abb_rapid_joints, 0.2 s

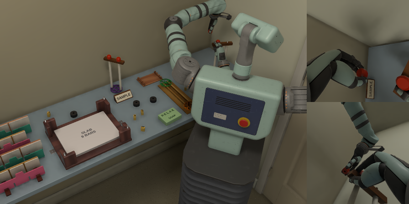R joints 59 -5 -59 56 -91 -58 156, 562 212 198, 82 57 0, 0 0 100, 1, tips 13 29 104, 13 48 106, 6 38 52. L joints 96 56 -72 75 105 -105 81, 623 258 246, -21 13 -97, -96 -23 17, 16, tips 12 -24 105, 20 -53 105, 5 -52 105. Torso joints 252. Base. Camera -1104 -79 1221, 70 28 -66, 37 -93 0
T_ROB_R: MoveAbsJ [58.9,-4.6,-58.9,56.3,-90.8,-58.3,155.5], vmax, fine, tool0;
T_ROB_R: g_MoveTo 1.4;
T_ROB_R: Set_thumb [12.8,29.2,104.2];
T_ROB_R: Set_index [13.3,48.2,106.1];
T_ROB_R: Set_middle [5.7,38.1,52.4];
T_ROB_L: MoveAbsJ [96.4,56.0,-72.4,74.6,104.7,-104.5,81.4], vmax, fine, tool0;
T_ROB_L: g_MoveTo 16.2;
T_ROB_L: Set_thumb [12.1,-23.6,104.5];
T_ROB_L: Set_index [19.8,-52.8,105.1];
T_ROB_L: Set_middle [5.2,-52.0,105.5];
Set_torso [252.4];
Set_base [0.0,0.0,0.0];

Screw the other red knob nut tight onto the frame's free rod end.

T_ROB_R: MoveAbsJ [58.9,-4.6,-58.9,56.3,-90.8,-58.1,155.4], vmax, fine, tool0;
T_ROB_R: g_MoveTo 0.0;
T_ROB_R: Set_thumb [16.9,59.1,88.6];
T_ROB_R: Set_index [20.6,14.6,86.0];
T_ROB_R: Set_middle [5.7,38.1,52.2];
T_ROB_L: MoveAbsJ [99.3,51.8,-74.7,73.3,103.5,-106.3,93.6], vmax, fine, tool0;
T_ROB_L: g_MoveTo 1.4;
T_ROB_L: Set_thumb [13.5,-37.3,100.6];
T_ROB_L: Set_index [18.7,-46.4,103.2];
T_ROB_L: Set_middle [4.9,-44.3,102.4];
